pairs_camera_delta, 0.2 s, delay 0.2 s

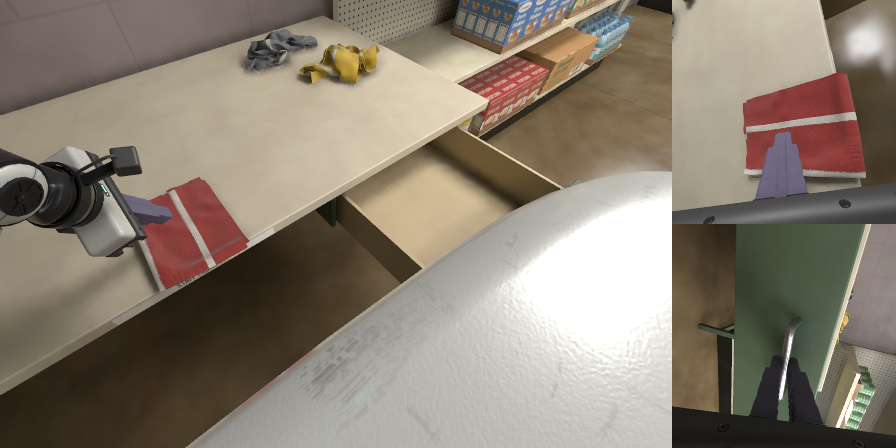R 410 70 681, -43 -49 76, -19 -77 -61, 11. L -289 -14 536, 3 8 100, 56 82 -9, 0. Base. Head -38 52. Camera 1318, 0 -61 -79

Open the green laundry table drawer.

R: position x=+13 y=+12 z=-12 rotation rx=-0.6 ry=+0.1 rz=+0.5 grip=-11 | L: position x=+0 y=+0 z=-1 rotation rx=+0.1 ry=+0.0 rz=+0.0 grip=+1 | base forward=+0 left=+0 turn_left=+0.0
